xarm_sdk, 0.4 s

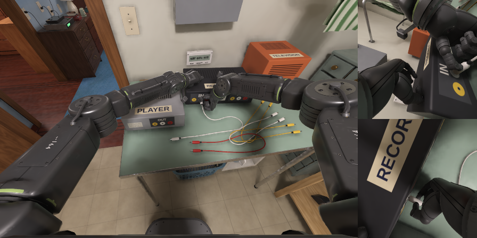R 649 -110 35, 32 79 -52, -1 -55 -84, 2, tips 14 28 90, 15 48 91, 5 38 53, -9 36 47, -18 35 42. L 716 -85 104, 61 -16 -78, -35 83 -44, 12, tips 12 -23 88, 14 -57 91, 5 -36 63, -8 -34 56, -18 -33 50. Base. Head 0 50. Camera 125 -1 531, 64 0 -76, 0 -100 0
right.set_servo_cartesian([649.1, -109.8, 35.0, -121.7, -9.9, -16.3])
right.set_gripper_position(18)
right.move_thumb(14.3, 28.4, 89.8)
right.move_index(15.5, 47.5, 91.1)
right.move_middle(5.4, 37.9, 52.9)
right.move_ring(-8.9, 35.7, 46.6)
right.move_little(-18.3, 34.7, 42.4)
left.set_servo_cartesian([716.1, -84.6, 103.7, -150.8, 26.6, -143.2])
left.set_gripper_position(124)
left.move_thumb(12.5, -22.5, 87.9)
left.move_index(14.2, -57.4, 91.3)
left.move_middle(5.2, -36.4, 62.8)
left.move_ring(-8.5, -33.9, 55.7)
left.move_little(-18.1, -32.6, 49.7)
base.move(0.0, 0.0, 0.0)
head.move(-0.1, 50.0)

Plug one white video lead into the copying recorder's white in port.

right.set_servo_cartesian([663.1, -108.8, 35.3, -121.6, -10.3, -16.7])
right.set_gripper_position(0)
right.move_thumb(18.5, 47.2, 79.0)
right.move_index(20.1, 29.6, 76.4)
right.move_middle(5.4, 37.9, 52.8)
right.move_ring(-9.1, 35.9, 46.3)
right.move_little(-18.0, 34.7, 42.4)
left.set_servo_cartesian([718.4, -83.6, 91.9, -149.8, 26.1, -142.5])
left.set_gripper_position(220)
left.move_thumb(22.2, -12.6, 88.6)
left.move_index(13.8, -57.5, 91.3)
left.move_middle(5.2, -36.4, 63.0)
left.move_little(-17.9, -32.6, 49.6)
base.move(0.0, -0.1, 0.0)
head.move(0.0, 50.0)
